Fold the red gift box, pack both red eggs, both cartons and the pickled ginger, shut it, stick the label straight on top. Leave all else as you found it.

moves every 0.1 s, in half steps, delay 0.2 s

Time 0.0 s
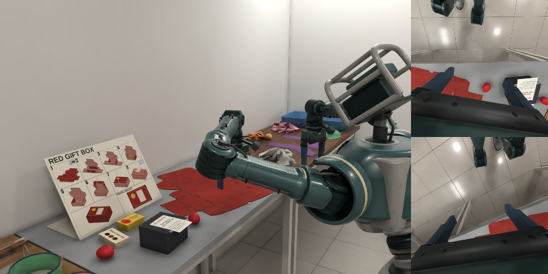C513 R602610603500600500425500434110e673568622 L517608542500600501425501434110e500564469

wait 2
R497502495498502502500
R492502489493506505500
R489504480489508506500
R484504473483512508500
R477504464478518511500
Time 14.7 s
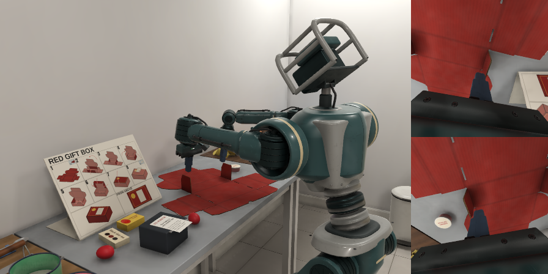C513 R514628668485598510423495436000e596575647 L476627635493598516424505435000e481564551

R493514434486500512500 L563506402498560498500e455484421
R493514434484498512500 L566508405496562497500
R493518436484498510500 L569510411496564499500
R493516436486500510500 L573510418494564501500
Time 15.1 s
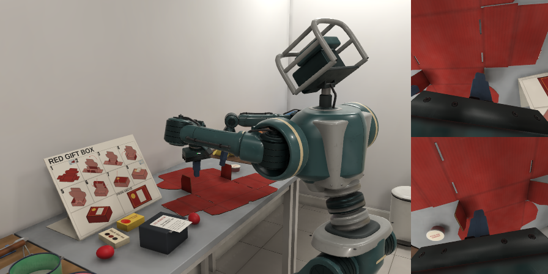C513 R513631657478598502424484437000e599578648 L487628619499598518406505467000e473562539

R495518437486500510500 L579514429492564501500e491500477
R494520441486498510500 L585516442492562503500e502496502
R495532453489498508500 L588518450491562505500e509496522
R497542467491500507500 L589518456491562507500
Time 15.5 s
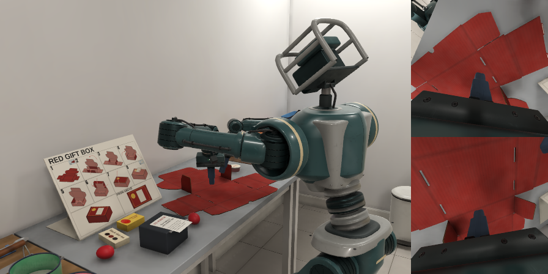C513 R512634644472596493426473438000e602583649 L501630604504599514400503508000e469562528

R498550484e503520496 L591518459491562507500
R499552494e499520494 L588520462491558507500
R500544498e499520494 L578536467491552507500
R500536500 L561552472493542505500
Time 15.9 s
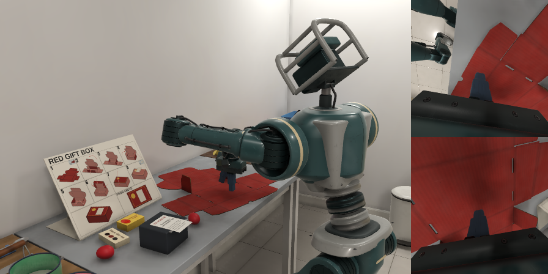C513 R511644637467593486428466440000e604589648 L523635593503600505418500558000e471561535

R500530502 L535560483496524501500
R500524500 L511558495
R500528500 L500546500
R500536500 L498532502
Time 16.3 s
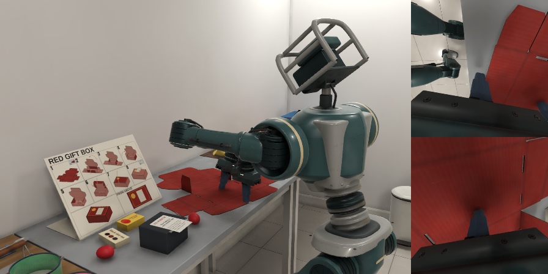C513 R511650636467593486428465440000e604593647 L534646588500600500436500577000e476566545

R500538500 L498516502
L498510502
hold
hold
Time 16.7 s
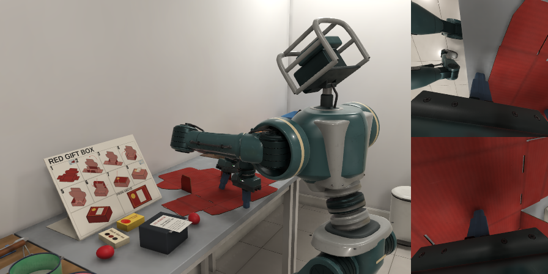C513 R511650636466593486428465440000e604593647 L534650588500600500435500576000e477570546

L493506509
L488504514498498500500
L483502520
L483502520
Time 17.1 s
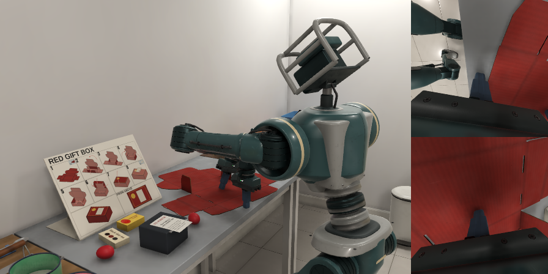C513 R511650636466593486428465440000e604593647 L534650588501600500435500576000e477570546

L485502518
L488502514
L486496516
L486488516e498482498
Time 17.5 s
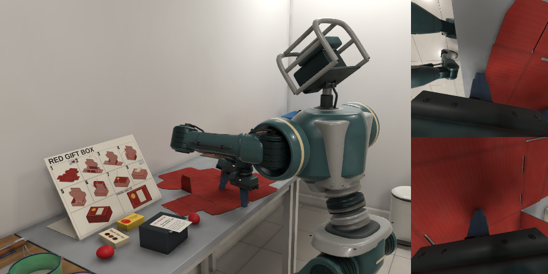C513 R511650636466593486428465440000e604593647 L532650591501600499435501576000e477570546

L488478514504498501500
L490472515506500499500
L490468517511500494500
L487464520516498488500
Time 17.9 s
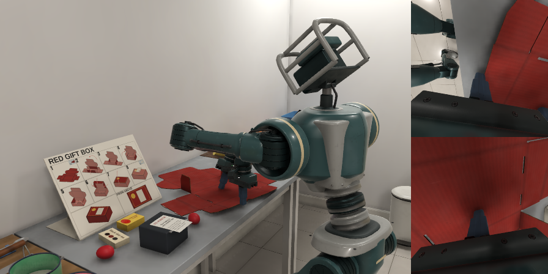C513 R511650637465593487428465440000e604593647 L531647591501600499435502576000e476568546

L482462526519498483500
L477462531521498479500
L472466538524498475500
L465472545526498475500
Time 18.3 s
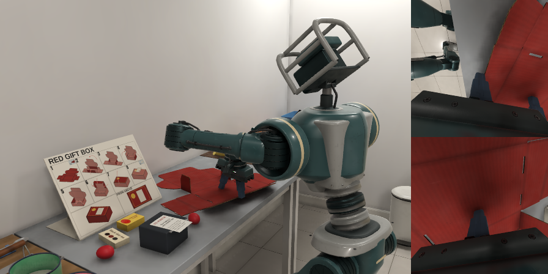C513 R511650637465593487428465440000e604593647 L529640593512599508435502576000e472566538

L456482554526498477500
L448496563525498479500
L444516563518498484500
L450518553512498488500e500520498
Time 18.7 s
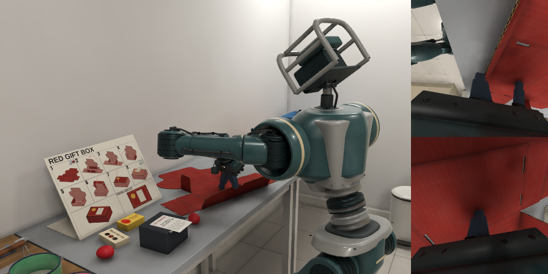C513 R511650637465593487428465440000e604593647 L523633601530592524435501576000e468569525

L459526547
L464536539
L472542528500500500500
L479540519
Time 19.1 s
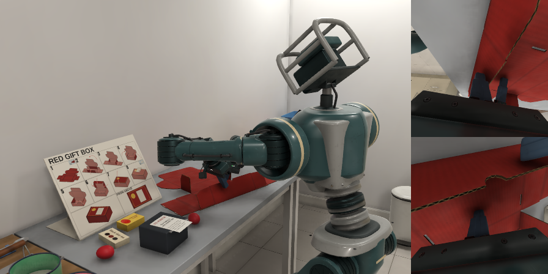C513 R511650637465593487428465440000e604593647 L514637612537588531435500576000e468574525

L486534510
L489530508
L489526506
L492518503
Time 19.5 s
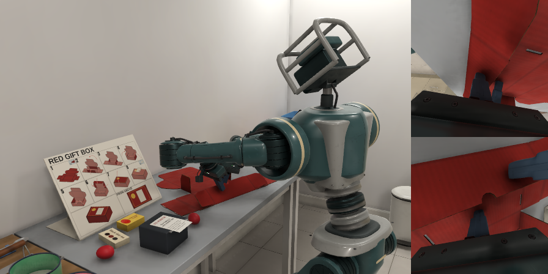C513 R511650637465593487428465440000e604593647 L512641614538587532435500576000e469578527

L499500494
L509482483
L520472471497498504500
L528470460493494505500
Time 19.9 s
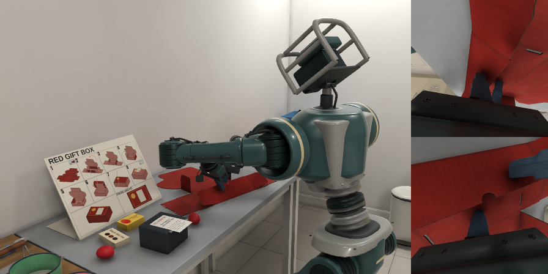C513 R511650637465593487428464440000e604593647 L512640614537587532435500576000e468577527

L523488455484466502500e494464485
L513506449476436499500
L510514447472424496500
L506516446472422496500
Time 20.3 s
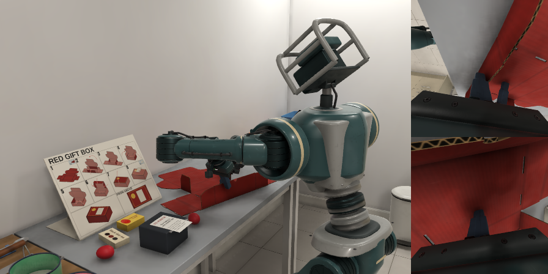C513 R511650637465593487428465440000e604593647 L517635606531590530427503568000e467571523

L496518447475422494500
L481520449477420493500
L464522452481418493500e493502465
L452522455487416494500e491500452
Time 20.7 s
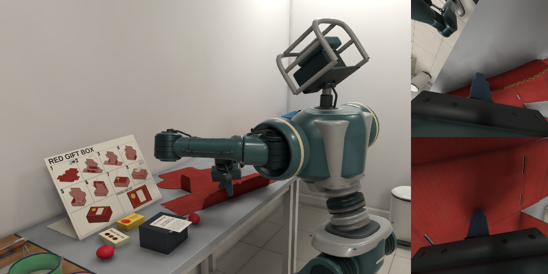C513 R511650637465593487428465440000e604593647 L518639592516595526401515508000e466569519

L446522456489418494500
L449522458491424493500
L469514475495452495500
L489506492
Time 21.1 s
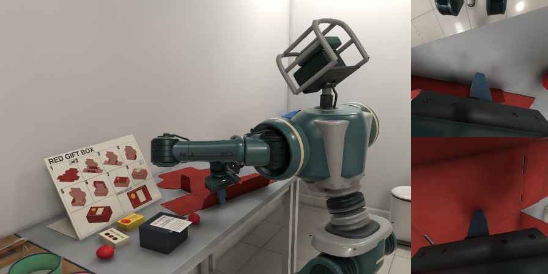C513 R511650637465593487428465440000e604593647 L508643581506597523417517447000e465570510

L498502502498498500500
hold
L497502504
L491504507
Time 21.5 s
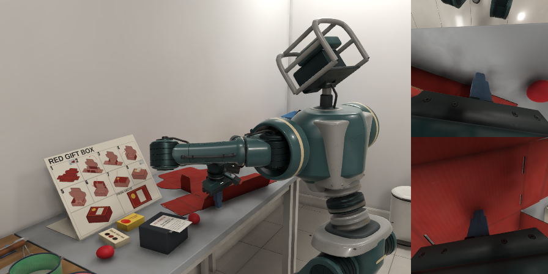C513 R511650637465593487428465440000e604593647 L505644579504597522426518436000e465571505

L458504522500502498500
L427502542503502496500
L429502560505502493500e500500512
L451504576507500491500e501502535
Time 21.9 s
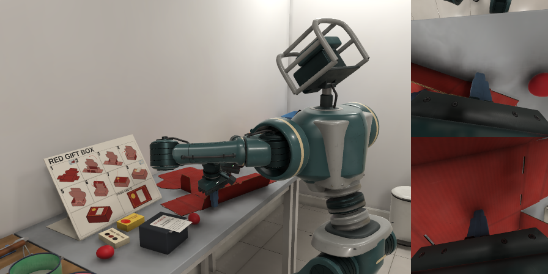C513 R511650637465593487428465440000e604593647 L499644582505597522425518436000e465571505

L485504589512500490500e504506555
L515504593512500488500
L541502581510500487500
L560502559510500489500
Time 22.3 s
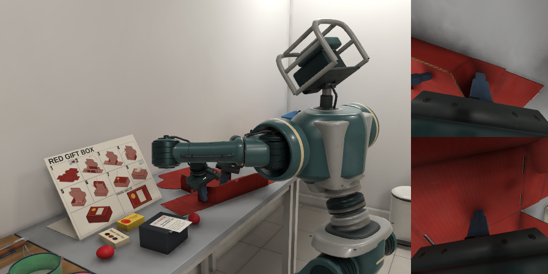C513 R511650637465593487428465440000e604593647 L492644596511595528426527438000e465572512

L570502530
L572502508
L560504492
L545504484e501492506
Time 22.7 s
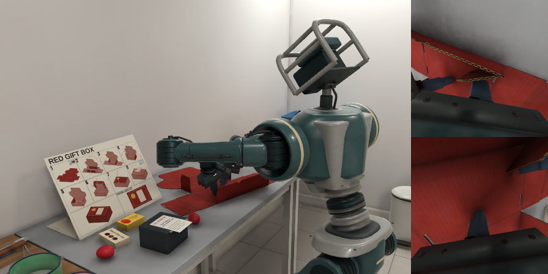C513 R511650637465593487428465440000e604594647 L506644609518592534428536440000e467575523

L524504485e500496500
L507504495
L476504515
R503532496 L444500536
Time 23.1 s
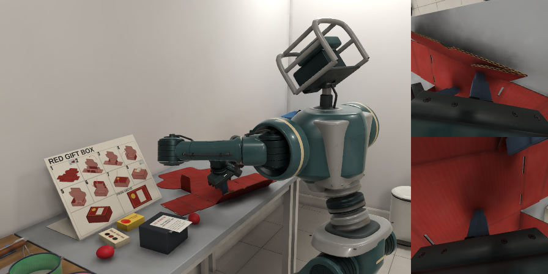C513 R511650637465593487428465440000e604593647 L514644607518592534428536440000e468574525

R501504504501500494500 L434496553
R502472516505502495500 L440496562e510500530
R504442543511504495500 L468496556498500500500e514496540
R509428562517504494500 L500496544496500501500
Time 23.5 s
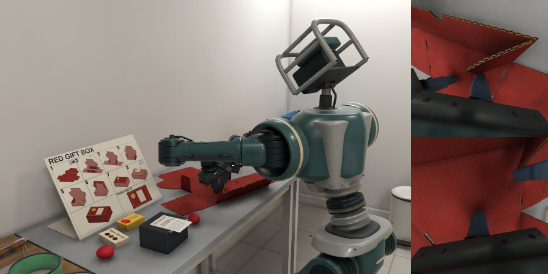C513 R511650638468594487427467440000e603593647 L503644615519592533429536440000e468575527

R512428572521502495500 L512502540496500501500
R511432574521502495500 L516506541498502500500
R507438578519504493500 L520512543
R502446583522502491500 L524518544
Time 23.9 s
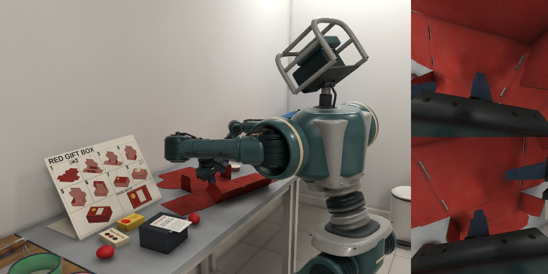C513 R513634651471596500425477438000e604584649 L503643625519593531428534439000e472575537

R495466588521502493500 L523524538
R489488593519502493500e466476487 L518524527
R485508593519500493500e458486482 L510524514e513506520
R484524581519500495500 L503524505e507506509
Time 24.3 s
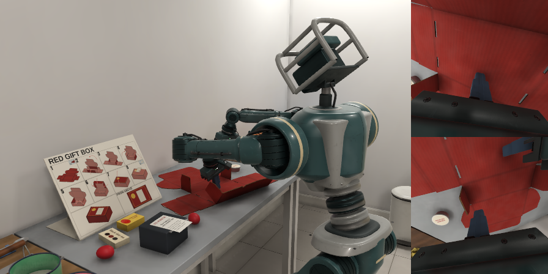C513 R513624670476596515423491437000e600576649 L508647634520593530428535440000e477578546

R491550547 L500530500
R497570518 L500538500498500500500
R499552504502500500500 L500540500
hold
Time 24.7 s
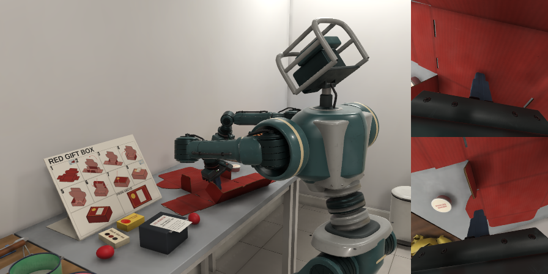C513 R510631684479595525423500437000e592575645 L509649635520593531428535440000e479579548

hold
hold
hold
R497506504
